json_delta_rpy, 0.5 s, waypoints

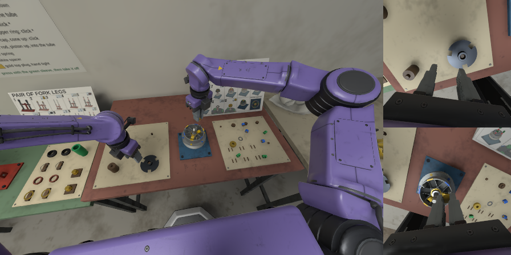R 500 -97 179, 0 -1 -100, 54 -84 0, 13. L 390 190 101, 2 0 -100, -51 -86 0, 42. Base. Head -9 53. Camera 124 -11 605, 60 -9 -80, -15 -99 0

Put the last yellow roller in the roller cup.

{"right": {"position": {"x": -8.5, "y": 37.7, "z": -38.0}, "rotation": {"roll": 0.3, "pitch": -0.1, "yaw": 5.8}, "grip": 0.00}, "left": {"position": {"x": -0.7, "y": -1.0, "z": -0.8}}, "base": {"forward": -0.7, "left": 0.0, "turn_left": 0.1}}
